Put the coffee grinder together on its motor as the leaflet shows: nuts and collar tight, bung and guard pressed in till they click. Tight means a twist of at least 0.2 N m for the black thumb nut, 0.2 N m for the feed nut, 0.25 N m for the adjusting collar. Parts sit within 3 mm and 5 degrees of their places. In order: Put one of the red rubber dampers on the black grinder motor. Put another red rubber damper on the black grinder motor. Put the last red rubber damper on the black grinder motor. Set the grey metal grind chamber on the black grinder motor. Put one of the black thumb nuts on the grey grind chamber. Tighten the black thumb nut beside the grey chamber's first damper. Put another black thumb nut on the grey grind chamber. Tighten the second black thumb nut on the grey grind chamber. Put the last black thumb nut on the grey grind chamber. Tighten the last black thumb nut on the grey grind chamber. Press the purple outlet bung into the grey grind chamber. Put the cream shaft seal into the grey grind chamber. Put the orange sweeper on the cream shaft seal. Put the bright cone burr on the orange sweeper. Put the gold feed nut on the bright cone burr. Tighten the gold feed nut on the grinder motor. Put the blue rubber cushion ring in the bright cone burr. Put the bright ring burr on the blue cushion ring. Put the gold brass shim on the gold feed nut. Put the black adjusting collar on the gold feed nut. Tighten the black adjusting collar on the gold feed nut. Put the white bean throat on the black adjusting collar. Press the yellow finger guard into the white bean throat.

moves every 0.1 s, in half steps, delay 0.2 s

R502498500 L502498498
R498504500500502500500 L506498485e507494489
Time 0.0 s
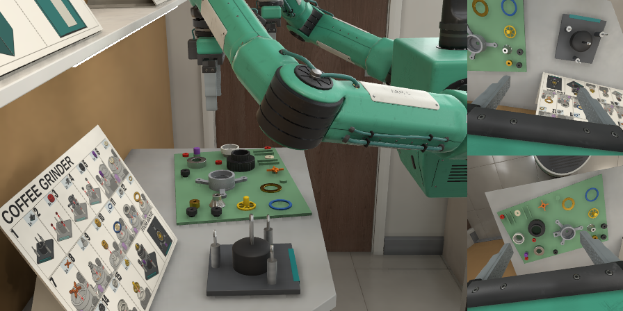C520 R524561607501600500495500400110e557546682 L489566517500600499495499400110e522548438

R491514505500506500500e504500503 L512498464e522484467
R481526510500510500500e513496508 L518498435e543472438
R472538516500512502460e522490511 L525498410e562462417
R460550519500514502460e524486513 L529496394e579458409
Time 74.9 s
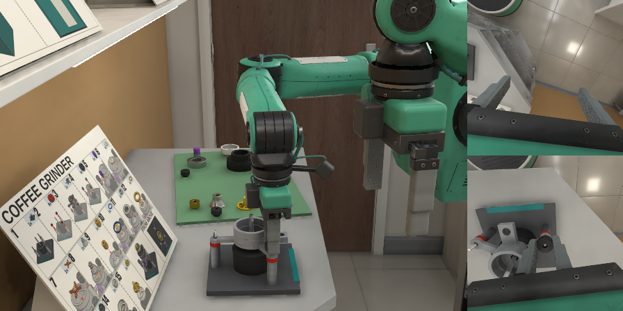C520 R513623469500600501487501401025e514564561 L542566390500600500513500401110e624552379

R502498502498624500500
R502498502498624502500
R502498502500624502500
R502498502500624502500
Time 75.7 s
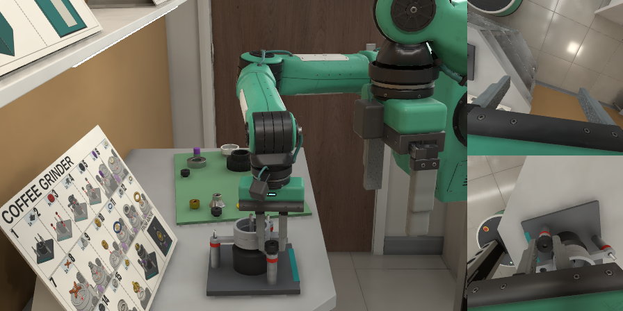C520 R513623469501600501406501533025e514561561 L542566390500600500513500401110e624552379

R502498502500622504500
R502498502500624502500
R502498502500624502500
R502500502500624502500
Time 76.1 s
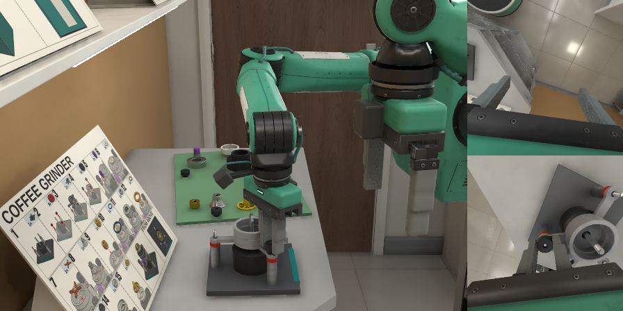C520 R513623469500600501467499594025e514559561 L542566390500600500513500401110e624552379

R502500502500624502500
R504500502500624502500
R504500502500624500500
R504500502500614500500
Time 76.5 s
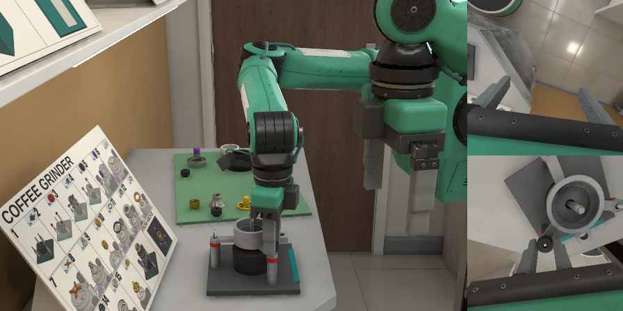C520 R513623469500600501552499585025e515556561 L542566390500600500513500401110e624552379

R504500502500574500500
R504500502500528500500
hold
hold
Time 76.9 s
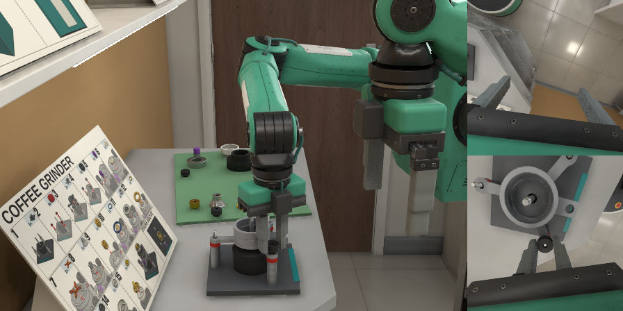C520 R513623469500600501594499535025e516554560 L542566390500600500513500401110e624552379

R504500502500450500514
R504500502500402500508
R502498502500378500500
R500496504500376500500
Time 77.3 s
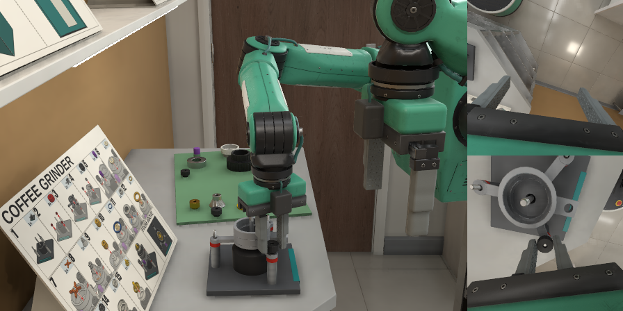C520 R513623469500600501584499555038e515555560 L542566390500600500513500401110e624552379

R500496502500374500500
R502498502500376500500
R502498502500376500500
R502498502500376500500
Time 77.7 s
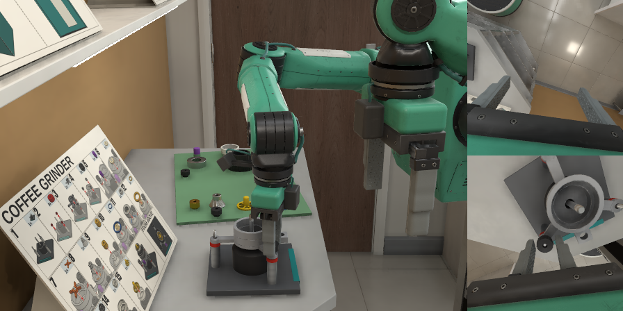C520 R513623469500600501510499600033e515558561 L542566390500600500513500401110e624552379

R502498502500376498500
R502498504500376498500
R500498504500378500500
R500498502500378500500
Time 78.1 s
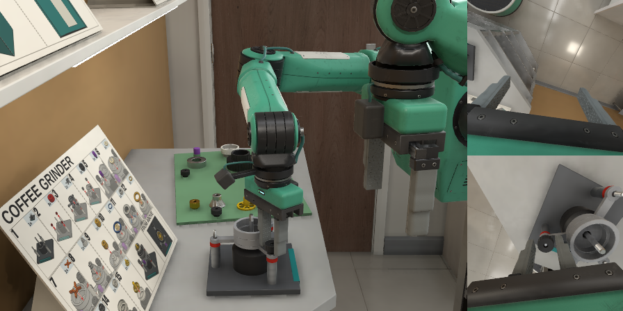C520 R513623469500600501429500570033e514561561 L542566390500600500513500401110e624552379

R502498502500378500500
R504498502500374500500
R502498502500376500500
R502498502500376500500
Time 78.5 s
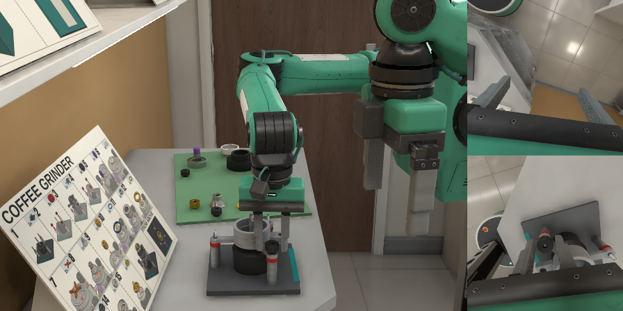C520 R513623469500600501401500489033e514563561 L542566390500600500513500401110e624552379

R502498502502378500500
R502498502502376500500
R502498502500376498500
R502498502500376498500
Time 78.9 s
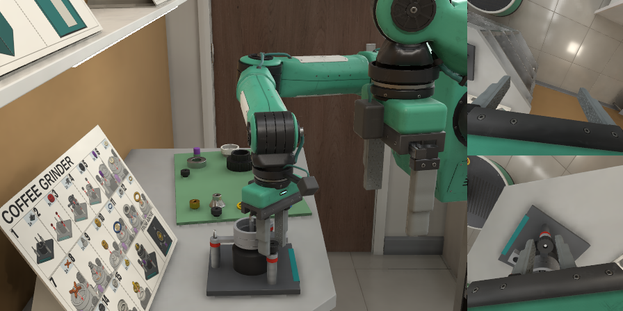C520 R513623469500600501446501416033e514564561 L542566390500600500513500401110e624552379

R502498504500376500500
R502498502500376500500
R502498502502378500500
R502498502502392500467
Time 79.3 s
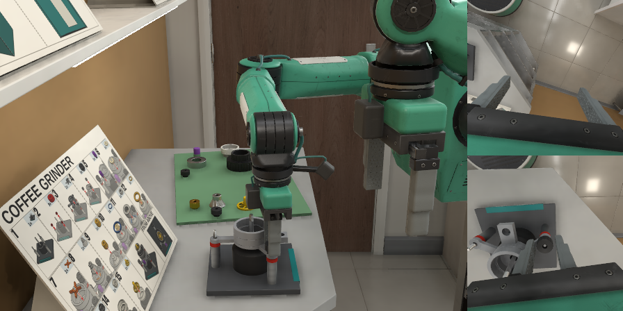C520 R513623469500600501531501405033e514565562 L542566390500600500513500401110e624552379

R502498502500472500500
R502498502498564500500
R502498502498612500500
R502498502500622500500
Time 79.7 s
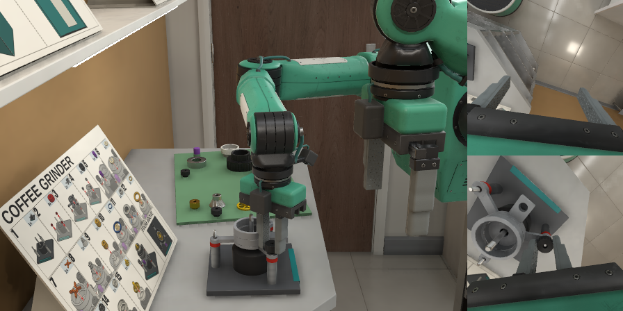C520 R513623469500600501568501427024e514566561 L542566390500600500513500401110e624552379

R502498502500624500500
R502498502498622502500
R502498502498624502500
R502498502498624502500
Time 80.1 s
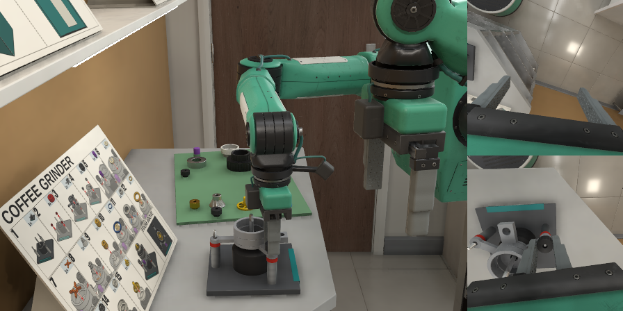C520 R513623469500600501489502401024e514565561 L542566390500600500513500401110e624552379

R502498502498624502500
R502498502500622502500
R502498502500622502500
R502498502500622502500
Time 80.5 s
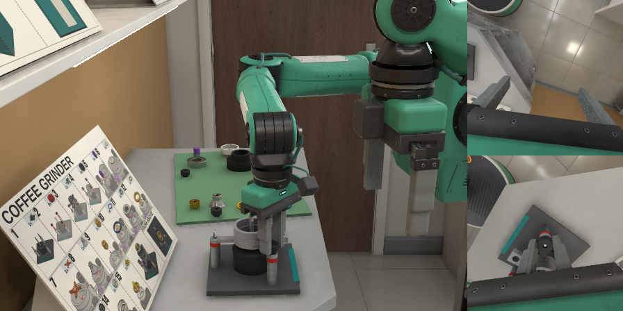C520 R513623469501600501416501446024e514563561 L542566390500600500513500401110e624552379

R502498502500622502500
R502498502500622504500
R502498502500624504500
R502498502500622504500
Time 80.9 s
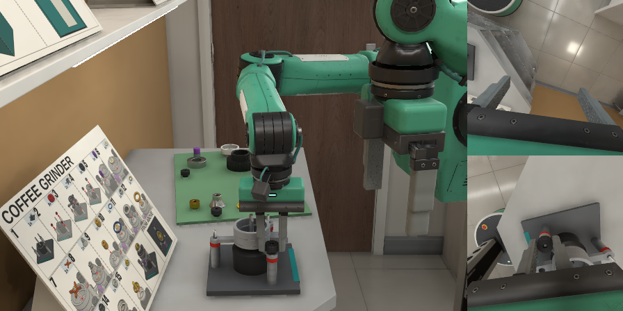C520 R513623469501600501405501530024e514562561 L542566390500600500513500401110e624552379

R502498502500622502500
R504500502500622502500
R504500502500624502500
R504500502500622502500
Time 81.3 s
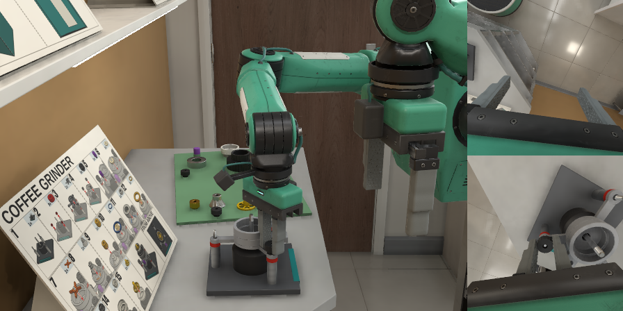C520 R513623469501600501462500593024e514559561 L542566390500600500513500401110e624552379

R504500502500620502500
R504500502500622502500
R504500502500624500500
R504500502500614500500
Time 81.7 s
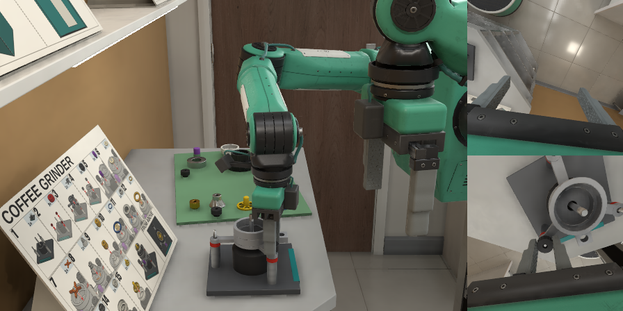C520 R513623469500600501547499588024e515556561 L542566390500600500513500401110e624552379

R504500502500572500500
R504500502500530500500
hold
R502500502500502500500
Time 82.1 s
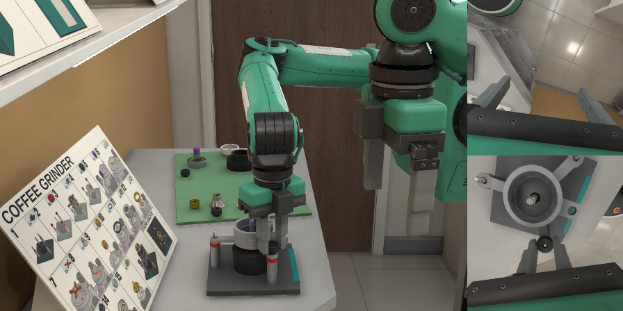C520 R513623469500600501591500542024e515554560 L542566390500600500513500401110e624552379

R502500502500504500500
R502500502500518500500
R504500502500532500500
R504500502500526500500
